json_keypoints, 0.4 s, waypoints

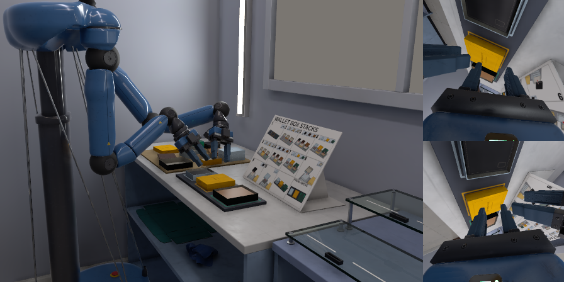R 446 -161 102, 56 -32 -77, 79 47 38, 32. L 527 -140 104, -16 -58 -80, 93 19 -32, 51. Base. Camera 95 -1646 513, 25 95 -21, 97 -25 1
{"right": {"points": [379.3, -123.4, 194.1, 425.5, -173.7, 92.0, 467.1, -148.8, 112.1]}, "left": {"points": [546.0, -70.4, 199.5, 559.7, -133.6, 92.5, 494.0, -147.0, 115.4]}, "base": [0.0, 0.0, 0.000]}

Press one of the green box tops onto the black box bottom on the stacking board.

{"right": {"points": [388.0, -42.2, 196.8, 447.7, -77.6, 95.5, 480.9, -42.8, 116.5]}, "left": {"points": [528.0, 33.8, 202.3, 554.6, -25.1, 95.2, 493.4, -52.1, 118.2]}, "base": [-0.1, 0.0, 0.000]}
